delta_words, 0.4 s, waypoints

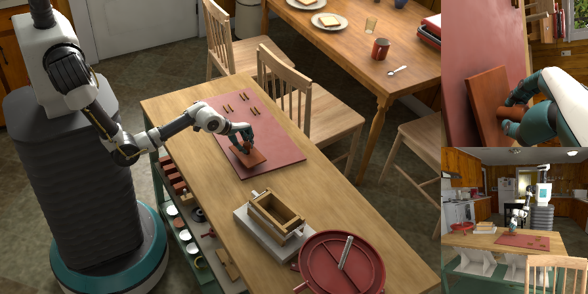R 106 1182 1221, 49 82 -30, 52 0 85, 16, tips 15 30 124, 24 60 125, 7 61 125, -10 40 59, -21 39 53. Base. Camera 1244, 0 69 72, 100 -1 0

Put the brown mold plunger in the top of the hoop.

R right 11 up 54 near 47 ccw 1 close 15t501514496i499493498m499494497r499502498l500501499 B500500500
